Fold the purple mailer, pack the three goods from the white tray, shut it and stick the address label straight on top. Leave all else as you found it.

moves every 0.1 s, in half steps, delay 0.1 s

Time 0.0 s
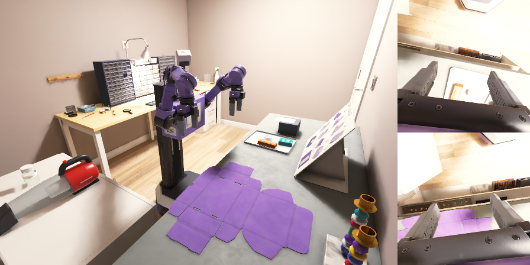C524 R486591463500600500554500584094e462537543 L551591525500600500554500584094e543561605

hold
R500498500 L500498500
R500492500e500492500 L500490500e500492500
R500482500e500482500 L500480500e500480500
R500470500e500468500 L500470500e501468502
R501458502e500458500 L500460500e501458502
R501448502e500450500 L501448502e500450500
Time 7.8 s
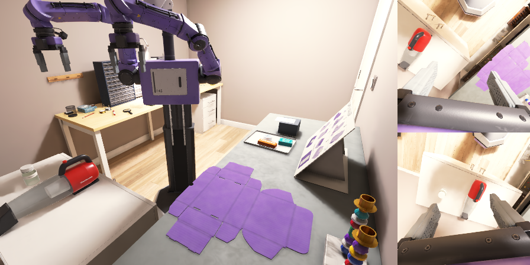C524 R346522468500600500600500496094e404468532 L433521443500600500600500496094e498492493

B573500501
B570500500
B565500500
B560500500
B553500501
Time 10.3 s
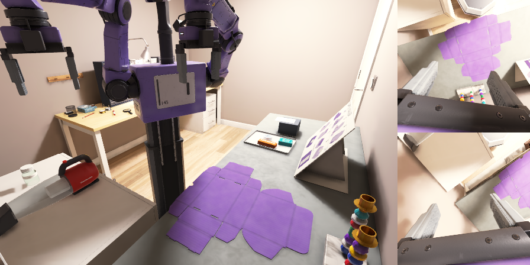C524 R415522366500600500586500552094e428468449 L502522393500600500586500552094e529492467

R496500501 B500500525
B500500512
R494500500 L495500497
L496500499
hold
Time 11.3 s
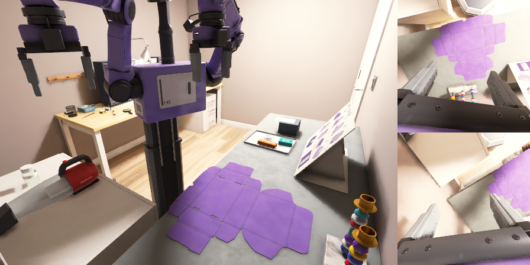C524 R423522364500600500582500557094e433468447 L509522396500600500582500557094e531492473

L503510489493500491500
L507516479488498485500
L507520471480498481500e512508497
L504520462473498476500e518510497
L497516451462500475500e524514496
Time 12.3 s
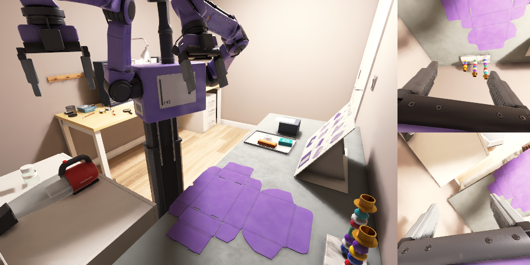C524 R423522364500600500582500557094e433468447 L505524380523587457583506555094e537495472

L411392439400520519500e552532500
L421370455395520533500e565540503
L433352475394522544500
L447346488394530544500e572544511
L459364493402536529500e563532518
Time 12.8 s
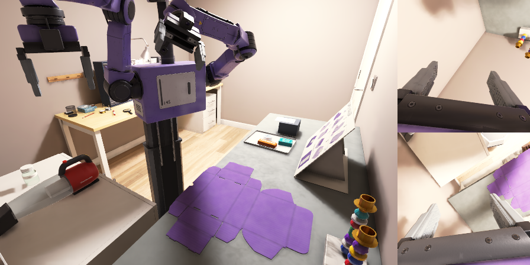C524 R423522364500600500582500557094e433468447 L488501369503540409583549525094e546501472

L465398495415544509500e554520524
L463442502429550492500e547510529
L454486515445558480500e544506532
L446528531460564474500e542504532
L444572546478568465500e542504534
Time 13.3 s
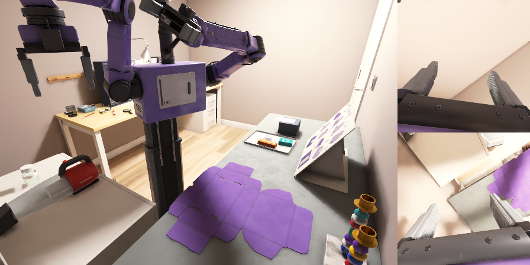C524 R423522364500600500582500557094e433468447 L480485369471489405580552469094e557505477

L450616559495570458500e541506535
L465656568513568451500e539506535
L486690576528564445500e537506537
L513714584542556441500e535504538
L543732590553548436500e533502537
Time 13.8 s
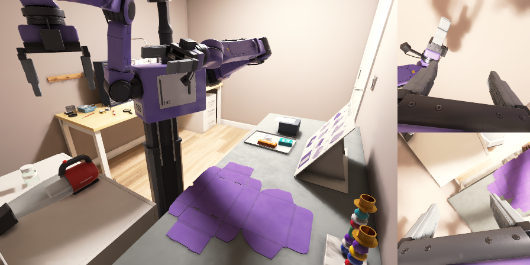C524 R423522364500600500582500557094e433468447 L472510382429505429569530434094e565506483

L573738594560536432500e531502537
L602734599563526429500e528502536
L626722602563516427500e526504534
L643702604563508427500e524504533
L657680602559502428500e521504532
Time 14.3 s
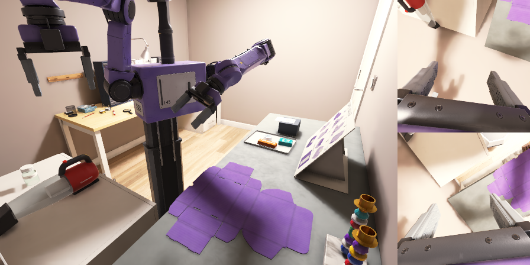C524 R423522364500600500582500557094e433468447 L488556401432561459566527430094e572507491

L662654599556496431500e516502529
L660630593548494433500e513500525
L652606587543490436500e513502523
L642584579536490442500e512502520
L627566569531490448500e509502516
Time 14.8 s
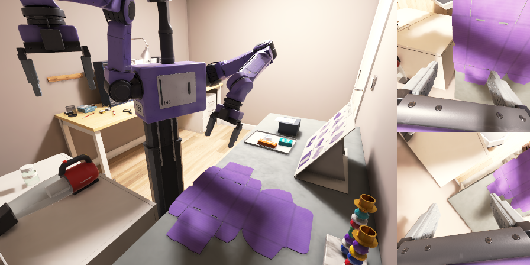C524 R423522364500600500582500557094e433468447 L519585420469594485578516440094e576509497

L611548559525490456500e508502514
L592536547519492464500e505502511
L572524536515494471500e505500509
L551516526509496479500e502500506
L529508515e501500502
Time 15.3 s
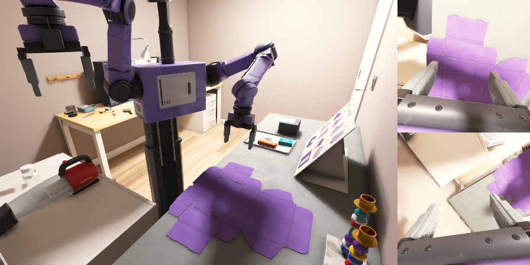C524 R423522364500600500582500557094e433468447 L539594430496600498584503446094e578509501

L512504507502498493500
hold
hold
hold
R505508474500484500500 L500498500502500499476
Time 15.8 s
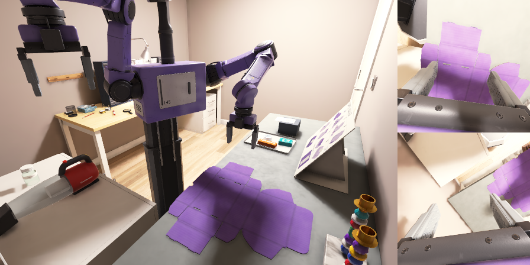C524 R423522364500600500582500557094e433468447 L541594432500600500585500447094e578509501

R513516449500468500500e500510448
R523528432500456500500e511518433 L502498499
R531540431500452500493e514520436 L501500498
R540552450500450500500e514516455
R549560474498450501489e514512475
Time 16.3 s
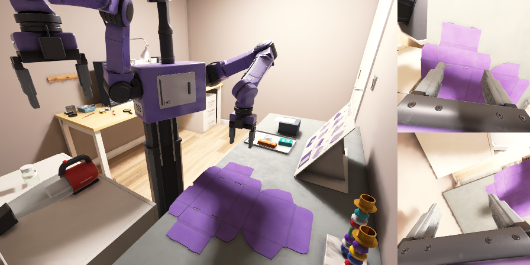C524 R427526353500600501567499574087e434470438 L541594432500600501585500447070e578509501

R553564498498450501500e517508493
R555566512498450501492e518504505
R557566518499450498500e519502509
R555568520499450498492
R556568522500450500500
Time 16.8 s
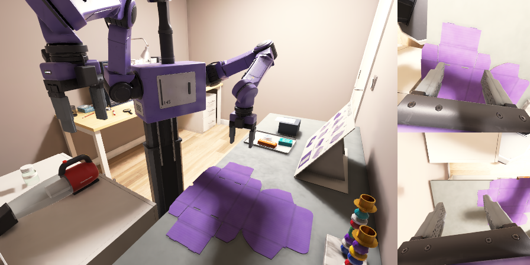C524 R438539353500600500537500593063e437472436 L541594432500600500585500447070e578509501

R554566524500450500492
R553566527500450500500
R553566527500450500493
R551568527500450500500
R551568526500450500492
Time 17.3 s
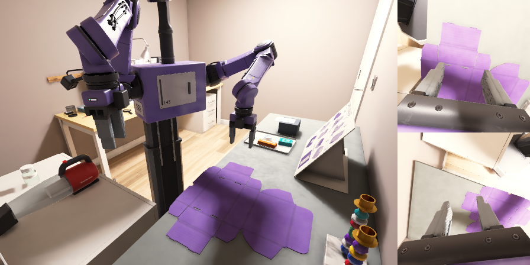C524 R449553358500600500502500600048e440472437 L541594432500600501585500447070e578509501

R551568526499450498500
R551568527499450498492e515508496
R551568527499450498500
R551568527500450500492
R549570528500450500500
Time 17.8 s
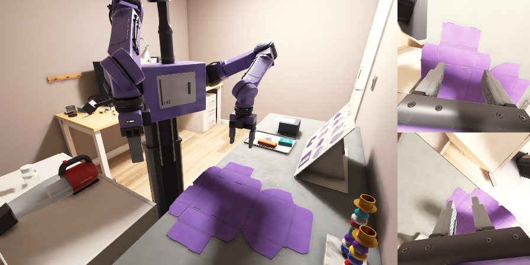C524 R459567363500600500467500595024e442473436 L541594432500600501585500447070e578509501

R549568528500450500492
R549568528500450500500
R549568528500450500493
R549568528499450498500
R549570528499450498492e523522479
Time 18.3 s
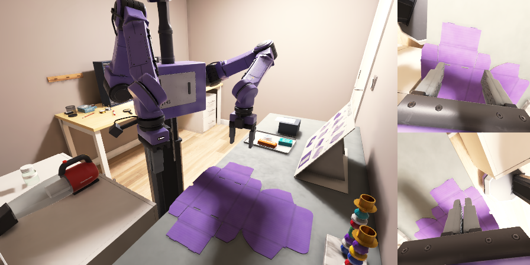C524 R469581369499600500437499577008e445476433 L541594432500600500585500447070e578509501

R549570528499452498500
R547566527500454500500
R534546520500466500500
R520526511
hold
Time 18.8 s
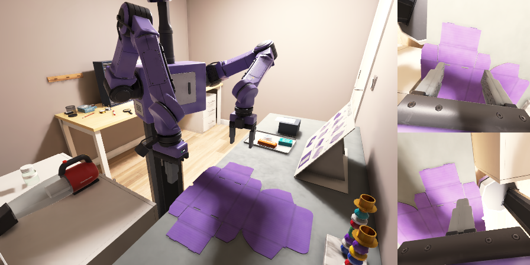C524 R478594374499600500416499554000e450481428 L542594432500600501585500447070e578509501

hold
hold
hold
R499522535496500493500 L484522465489500507500
R497544573492500486500 L468542430481500514500
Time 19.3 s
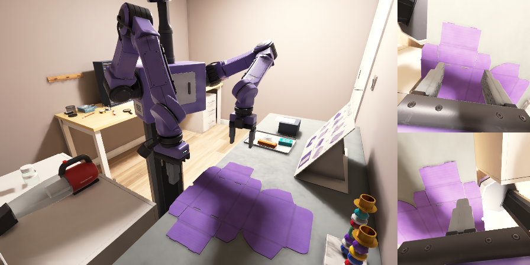C524 R478595374500600500415500553000e451481428 L541594432500600500585500447070e578509501

R496564605488500480500 L457558402472500518500e499556451
R494568614486500479500 L451564391468500519500e495564445
R494570616486500479500 L451564389466500520500e494572448
R494570616486500481500 L451566389466500520500
R497578611488500480500 L450570391466500520500
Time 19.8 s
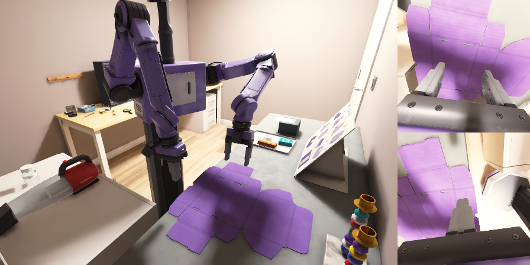C524 R478607394513599492416515552000e448478430 L533606412488598482585501447070e577519491

R501586601488500478500 L451576395466500520500
R510600582488500478500 L451588404466498520500e480586458
R514604560488500478500e528608389 L454594417466500520500e480594466
R514580538491500484500 L468586443475500515500e483578478
L481568470e489556489
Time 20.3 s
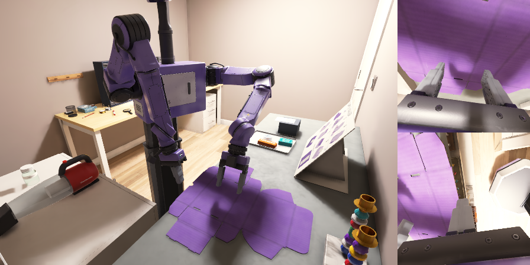C524 R479626412526595483419531550000e450489416 L523622393476589462585500447070e573535481

L493550491
L496536501
R500500500 L501524502
hold
hold
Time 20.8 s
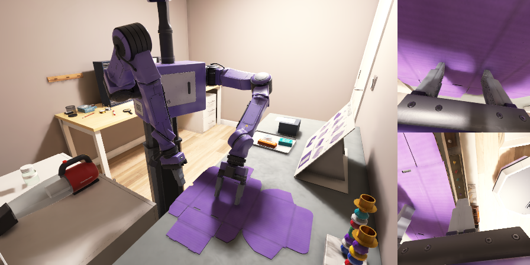C524 R480629414529594482420534550000e451496409 L522629391473586457585500447070e571543479

hold
hold
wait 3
R503502495
hold
hold
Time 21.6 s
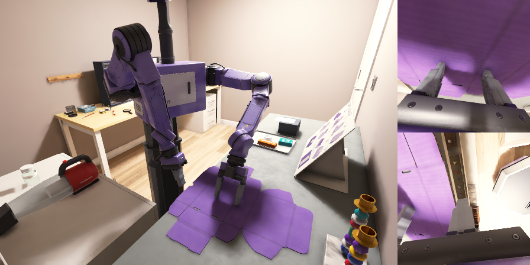C524 R480629414529594482420534550000e451496409 L522630391473586457585500447070e571543479

hold
hold
Re518494520
Re533490539
Re546488556
Re550490561
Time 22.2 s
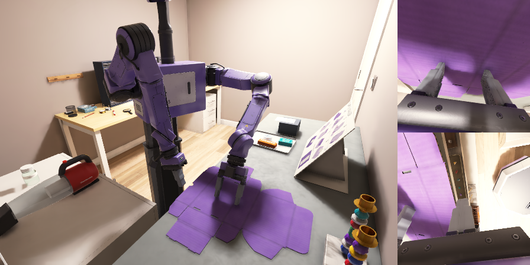C524 R480630414529594482420534550000e453496411 L522630391473586457585500447070e571543479

Re550492563
R503512495e546506547
R510540491e544536515
R517556487
R522548482
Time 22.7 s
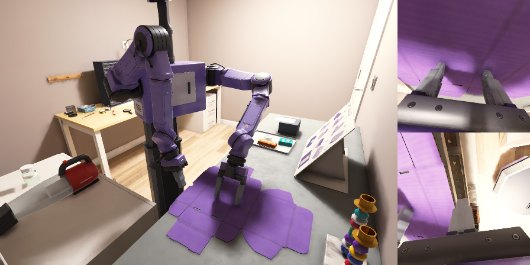C524 R481633413529594482420534550000e463496421 L522629391473586457585500447070e571543479

R522522483
R516494489
R511476493
R507466494
R507462494503500503500
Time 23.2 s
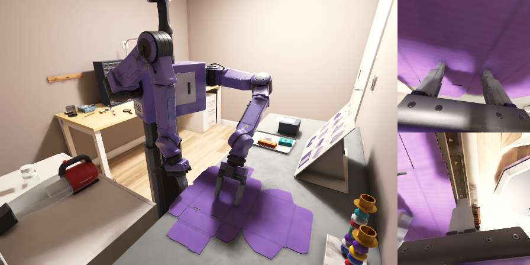C524 R484635411529594482420534550000e466500420 L522630391473586457585500447070e571543479

R509460493508500512500
R512458491515500523500
R517456485519500530500
R521454480522500533500
R526458472522500535500 L499518502502500499500
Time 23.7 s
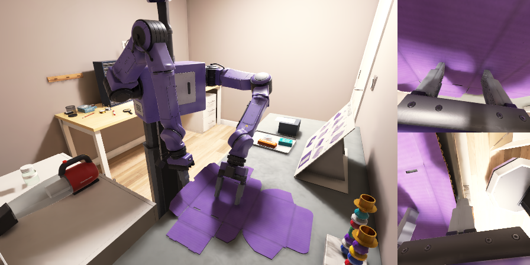C524 R485627410517598490417520552000e461492425 L522629390474586457585500447070e571543479

R528462465519500532500
R529472455
R532484443
R534494435
R534504428500502500500
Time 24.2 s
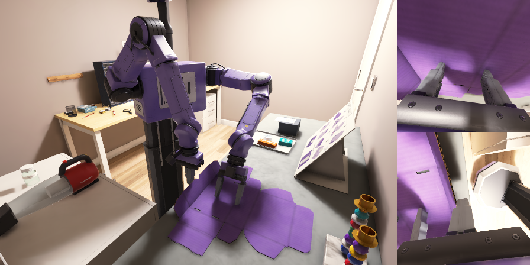C524 R490620404500600500415500552000e460490425 L522629390474586457585500448069e571543479

R534512426
R531516431
R529522438e516538475
R523524448
R515520465
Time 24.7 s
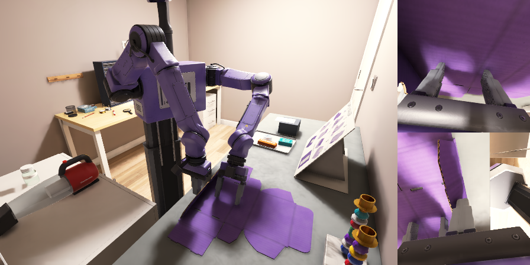C524 R496622392500600501415499553000e460496419 L522629390474586457585500448069e571543479

hold
hold
R488496493
R454478498
R419468499498500501510
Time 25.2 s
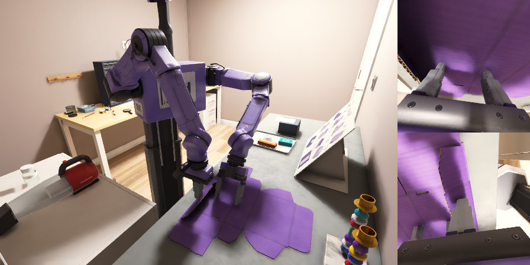C524 R496623389500600501415500553000e462498417 L522629390474586457585500448069e571543479

R389478497498500501508
R377500490500500500535
R374524481
R392534476
R428528480
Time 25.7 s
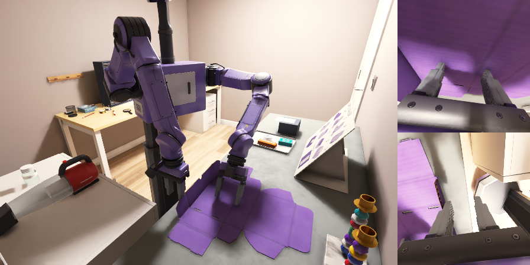C524 R474621388500600500415500553040e451491414 L522629390474586457585500448069e571543479

hold
R489506497
hold
hold
hold
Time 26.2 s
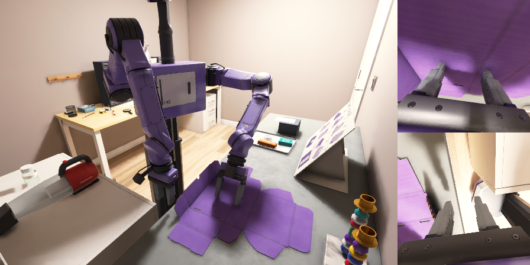C524 R467624386500600500415500553040e446492410 L522629390474586457585500448069e571543479

hold
R529500478
R553500459500500500512
R560500453
R550500463500500500514
R540502479
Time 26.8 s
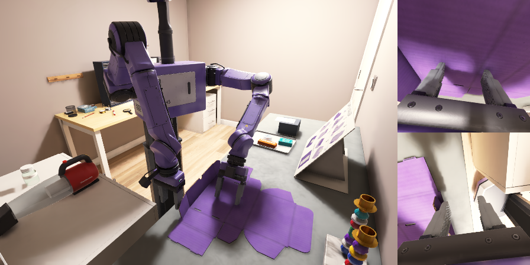C524 R474624381500600500415500553064e448494409 L522629390474586457585500448069e571543479

R541502491500500500506
R548502508
R553502521e538506525
R553500533e538502531
R549500543
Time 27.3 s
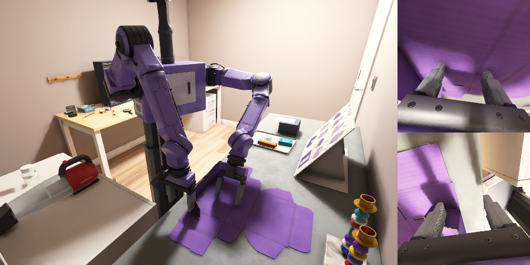C524 R483624382500600500415499553071e453496410 L522630390474586457585500448069e571543479

R540500547
R532502549500500500493
R526502543
R524504535500500500474
R520502519
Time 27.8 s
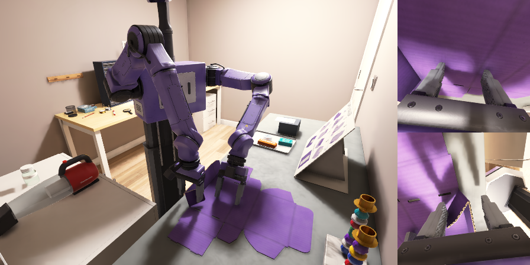C524 R490624391500600500415500553050e459496417 L522629390474586457585500448069e571543479

R519502509502500499464
R517504502
R516512498502502499484
L498518501
hold
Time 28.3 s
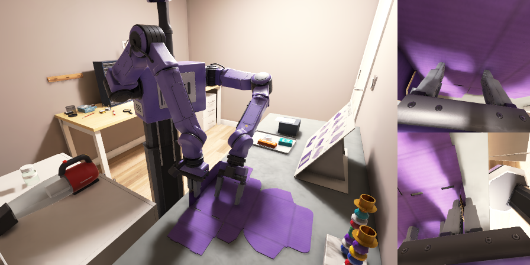C524 R493623392500600499416501553010e461496419 L522630391474586457585500447070e571543479

hold
R500510506502498501512
R500502506
R500490506502498501524
R501450498
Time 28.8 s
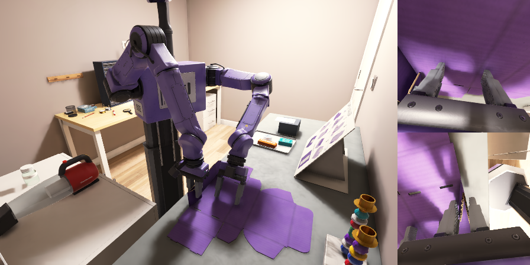C524 R493623393500600500415500553033e461496419 L522630391473586457585500447070e571543479

R502422491500502500500
R502428477500514500500
R505454457500530500500
R505480443501542502500
R509492433501548502495
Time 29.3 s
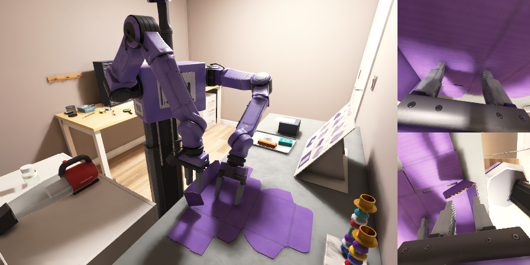C524 R494612389500600499421501561034e456489422 L522629391473586457585500447070e571543479

R509496433500550500500
R509498433500550500489
R511502435500550500500
R513504434500550500483
R518510437500550500500e523536485
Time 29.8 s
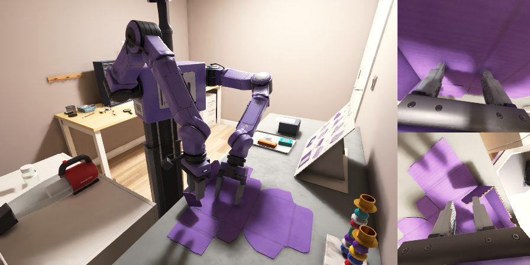C524 R495611376500600500446500584026e458493418 L522630391474586457585500447070e571543479

R523514440500550500494e525540485
R525518441500550500500e527546484
R528522445500550500496
R531524446500550500500
R531526446499550498495
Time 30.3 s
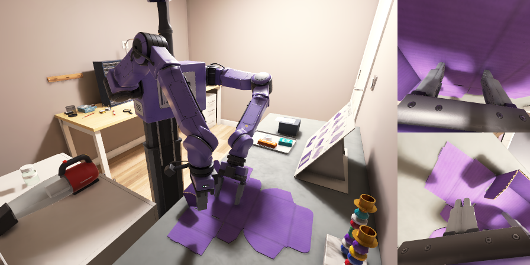C524 R500614365499600500479500598003e463502415 L522630391474586457585500447070e571543479

R533526447499550498500
R531528448499548498500
R532528450498548501500
R532530450498550501500
R531536454498550501500
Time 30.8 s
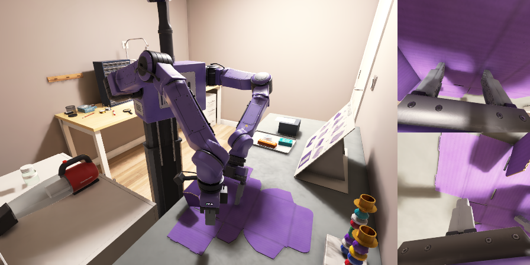C524 R506619354500600500513500599000e466514410 L522630391474586457585500447070e571542479

R530542459500550500500
R528550467499550498500
R524552475499546498500
R517540485499534498500
R508524492
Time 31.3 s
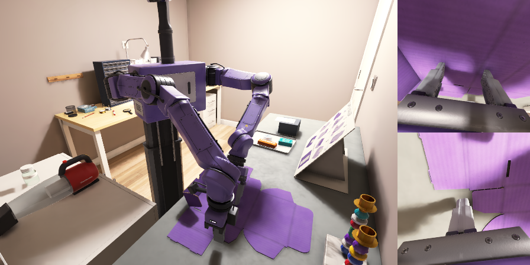C524 R511627348500600500546500589000e467531406 L522630391474586457585500447070e571542479

hold
hold
hold
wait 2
R502514501497500503500
R504526505493502504500
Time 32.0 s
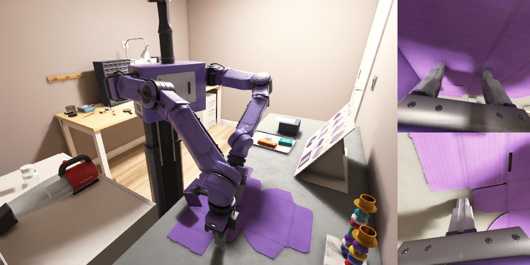C524 R512629347500600500551500586000e467535406 L522630391474586457585500447070e571543479

R508526514
R512518520
R511506516
R507502509
R505494505
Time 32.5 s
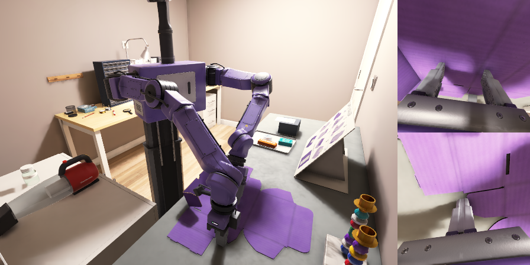C524 R513632349498600496552504586000e469535408 L522630391474586457585500447070e571543479

R506484507
R507472509
R510464514
R514458521506498498500
R518456528510500497500e495458504
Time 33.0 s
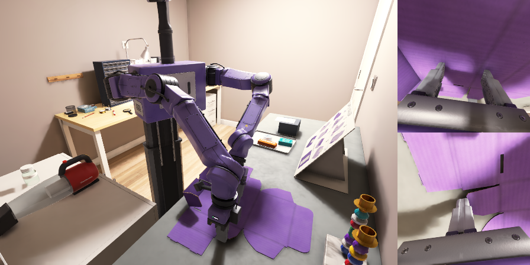C524 R514627350498600496552505586000e470531409 L522630391474587457585500447070e571542479

R522460533e492460500
R526470541508500498500e493462504
R531488552e498470509
R538504562e503480510
R541518567e503488510
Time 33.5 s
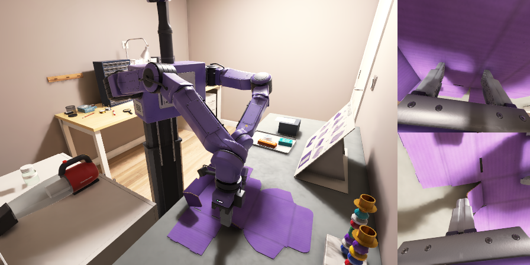C524 R517619357499600498552502586000e469522410 L522630391474586457585500447070e571543479

R539518558e504494505
R532518549e504498505
R529528544e505510503
R525536537e504518501
R520540528e501524496
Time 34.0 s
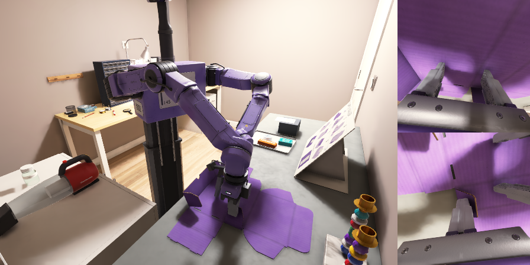C524 R524623369499600500551501586000e470521412 L522630391474586457585500447070e571543479

R514542519e500528492
R509540512e497528490
R505530505
R501516502500498500500
R490498503500484500500
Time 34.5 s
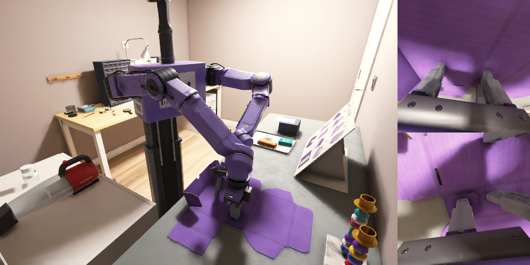C524 R527630372500600500551500586000e470527411 L522630391474586457585500447070e571542479

R474486509500470500500
R449474524502456499500
R431466536501452498500 L499514502
R445476540503452495500 L502500506
R471488537506454490500 L507482517504500499494
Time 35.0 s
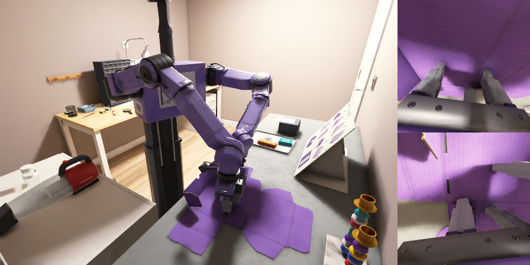C524 R519626376501600500530500595000e467517410 L522629391473586457585500447070e571543479

R496498530506454486500 L515458541507500496500
R507500527508454483500 L524434566512500492491e535440544
R508500529507456481500 L522426589518500489500
R507500527507456481500 L520428602520500488494
R507500527509456481500 L507436608522500488500
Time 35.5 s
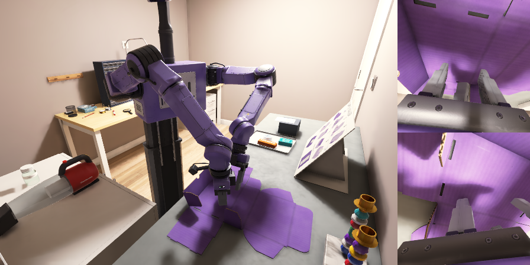C524 R518625383510599506498495600000e460511406 L525620401477590463585500447051e576534485

R507502527509456481500 L493448612522500488494e514432544
R509502526507456481500 L476460617522500488500e506436536
R507502527507456481500 L464470620522500488495e499442527
R507502527507456481500 L456476620522500488500e492446517
R507502527507456481517 L449480618523500487500e485450504
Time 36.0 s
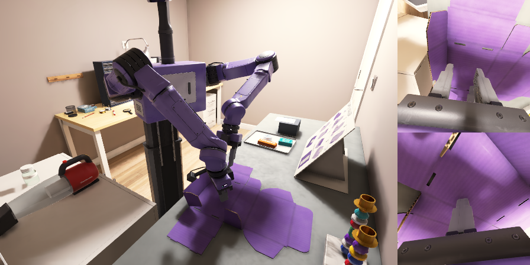C524 R519625388520597516467491594000e452513399 L523610424485596475585500448040e579520494

R509502525507456481500 L436488609523498487500e472454483
R509502525507456481529 L424498600523498487500e460458461
R509502525509456481500 L420522586522500488500e447472436
R507502527509454481518 L426546572522500488500e438492419
R507502527509454481500 L453578546522500488500e446524415
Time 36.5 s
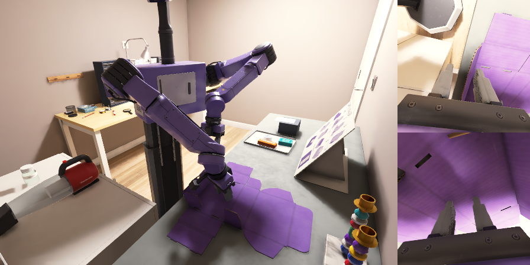C524 R521626393525593528438493578049e446520394 L509610444494599490586500448040e574511490

R507502527507456481517 L481596522520500488500e456548423
R509502526507456481500 L498578507514500492500
R509504525508458483500 L504546501
R507516519505470488500
R503526512
